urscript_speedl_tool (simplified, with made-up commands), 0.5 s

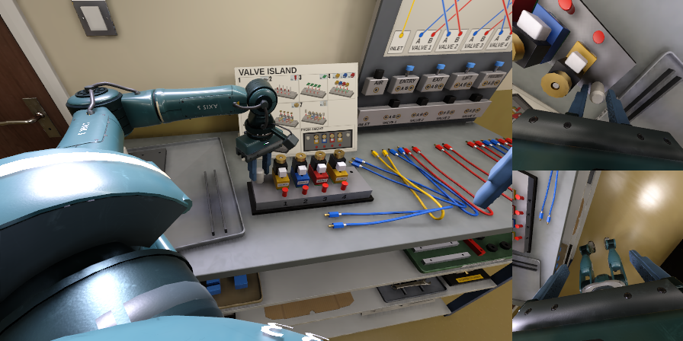R 264 150 101, 0 100 0, 70 0 -72, 110. L 9 381 447, 0 100 0, -79 0 -62, 33. Base. Head 46 40. Camera 1355, 0 64 77, 100 0 0

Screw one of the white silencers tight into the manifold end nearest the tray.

right: speedl(in_tool([0.000, 0.000, 0.000, 0.00, 0.00, 0.00]), a=5)
right: rq_move(0)
left: speedl(in_tool([0.000, 0.000, 0.000, 0.00, 0.00, 0.22]), a=5)
left: rq_move(212)
set_base([0.000, 0.000, 0.000])
set_head([0.00, 0.00])
